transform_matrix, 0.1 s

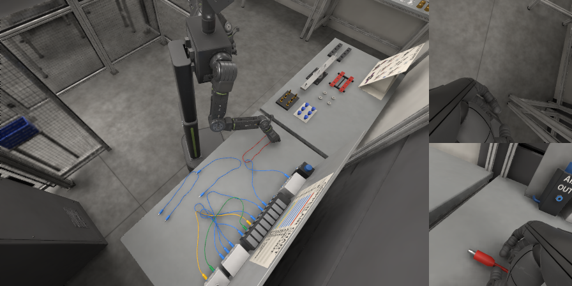R 414 -382 7, 33 15 -93, 41 -91 0, 8, tips 14 24 90, 15 54 91, 5 36 62, -8 34 55, -18 33 49. L 374 345 135, 9 -93 -36, -29 -37 88, 9, tips 14 -24 90, 15 -55 91, 6 -36 62, -8 -34 55, -18 -33 50. Base. Camera -190 -877 1160, 15 44 -89, 96 -28 2
right matrix: 0.850 0.413 0.326 0.414 0.386 -0.911 0.148 -0.382 0.358 -0.001 -0.934 0.007; gripper: 0.008; thumb: 0.014 0.024 0.090; index: 0.015 0.054 0.091; middle: 0.005 0.036 0.062; ring: -0.008 0.034 0.055; little: -0.018 0.033 0.049
left matrix: 0.952 -0.294 0.087 0.374 -0.028 -0.366 -0.930 0.345 0.305 0.883 -0.356 0.135; gripper: 0.009; thumb: 0.014 -0.024 0.090; index: 0.015 -0.055 0.091; middle: 0.006 -0.036 0.062; ring: -0.008 -0.034 0.055; little: -0.018 -0.033 0.050
base: 0.000 0.000 0.000

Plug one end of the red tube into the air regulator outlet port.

right matrix: 0.851 0.411 0.327 0.415 0.384 -0.911 0.147 -0.381 0.359 0.000 -0.933 -0.005; gripper: 0.006; thumb: 0.014 0.026 0.090; index: 0.015 0.052 0.091
left matrix: 0.951 -0.295 0.088 0.374 -0.028 -0.366 -0.930 0.345 0.307 0.883 -0.356 0.135; gripper: 0.010; ring: -0.009 -0.034 0.056
base: 0.000 0.000 0.001
